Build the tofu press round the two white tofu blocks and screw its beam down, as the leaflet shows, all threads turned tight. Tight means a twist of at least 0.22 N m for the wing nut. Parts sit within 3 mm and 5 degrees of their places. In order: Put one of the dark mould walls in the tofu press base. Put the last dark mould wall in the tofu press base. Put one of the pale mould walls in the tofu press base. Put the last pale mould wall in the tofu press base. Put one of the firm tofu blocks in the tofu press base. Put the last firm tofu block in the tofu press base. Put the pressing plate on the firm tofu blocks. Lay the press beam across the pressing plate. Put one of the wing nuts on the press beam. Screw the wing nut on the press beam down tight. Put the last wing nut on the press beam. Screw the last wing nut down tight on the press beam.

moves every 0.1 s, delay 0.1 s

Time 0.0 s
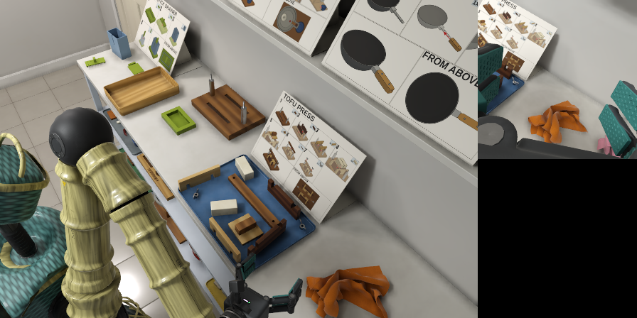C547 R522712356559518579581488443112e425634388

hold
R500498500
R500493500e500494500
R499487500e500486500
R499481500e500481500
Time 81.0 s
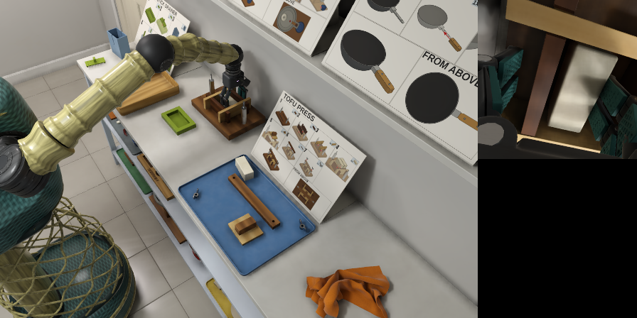C547 R494783601500600499420499439083e436666512

hold
R501500501
hold
R500500500
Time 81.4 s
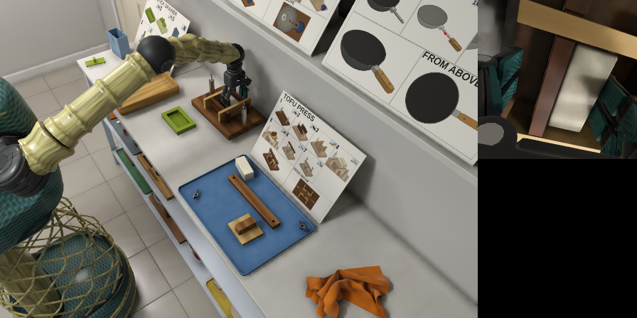C547 R495783601500600499420499439083e437668513

R500498499
R498486499
R497472497500500500497
R498461489500501500500
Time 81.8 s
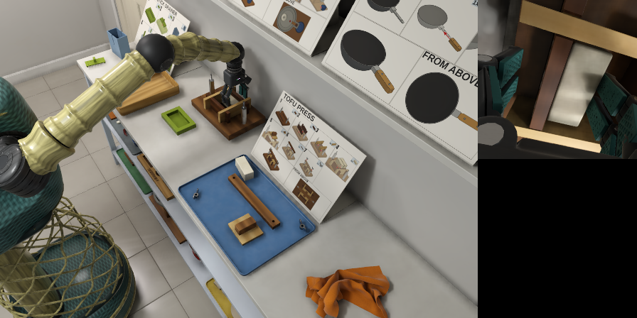C547 R494779601500600499420499439083e436666513

R500458480500502500495
R503462469500502501500
R505468460500503501496
R506472454500503500500
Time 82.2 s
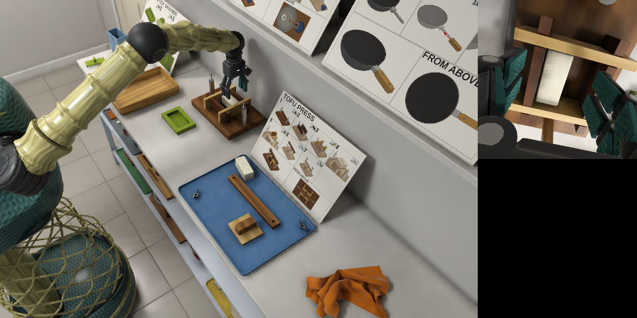C547 R495762591500600499419499442073e435652504

R505475453500503500496
R505480451499504501500
R506486450499504501496
R507492447499504501500
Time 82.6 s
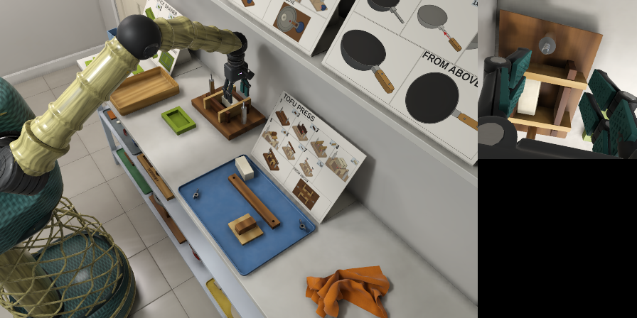C547 R497752570500600500416500446065e435638487

R507497446499504501497
R506502447500504500500e505488462
R506508449500504500500
R507514449499503500500
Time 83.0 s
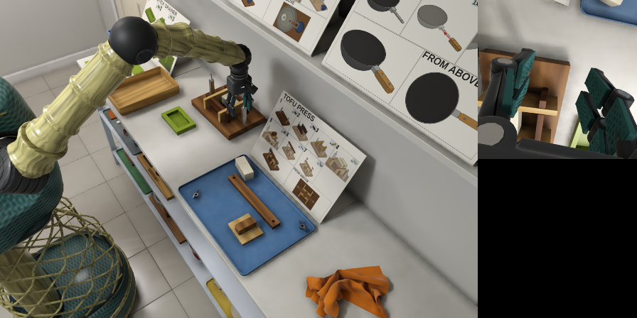C547 R500752547500600500413500451060e435630470

R506519452499503500500
R505523454499503500500
R505526455500503500500
R505527458500503500500
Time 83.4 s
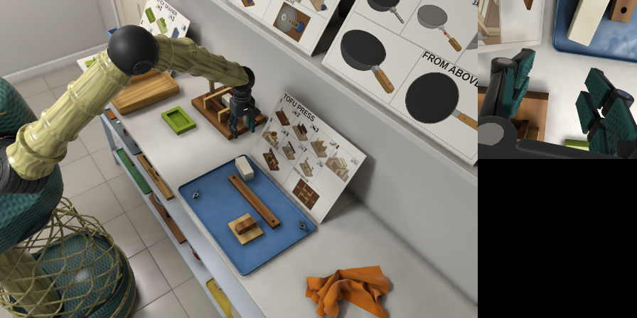C547 R503761525499600500411499455060e438629457

R504527463499503500500
R503524471499502500500
R502517477500502500500
R501511484
